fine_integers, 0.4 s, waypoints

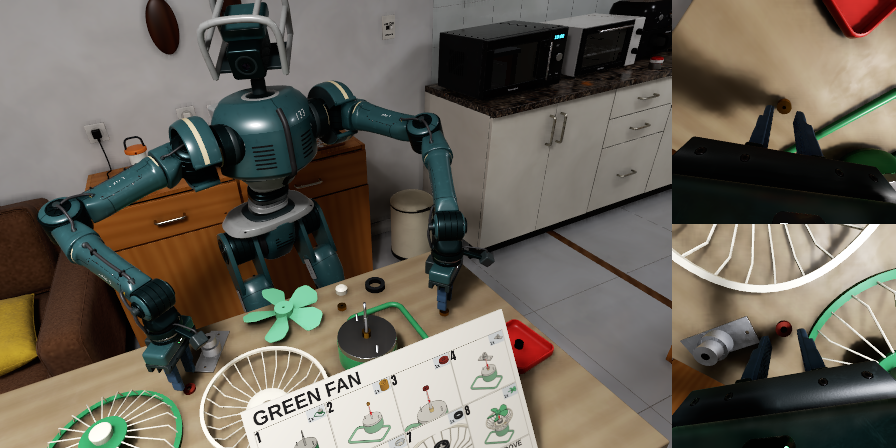R 392 -449 45, 1 0 -100, 68 -73 1, 37. L 585 124 46, 0 0 -100, 42 -91 0, 29. Base. Camera 1110 -497 759, -72 46 -52, 58 81 -9
39166,-44925,4493,29211,11473,99,3659,58475,12439,4579,-30628,-6821,54,2852,0,0,0

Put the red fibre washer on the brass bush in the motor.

39247,-44876,1263,29205,11452,104,3659,58470,12429,4589,-30627,-6820,53,2852,-16,11,1
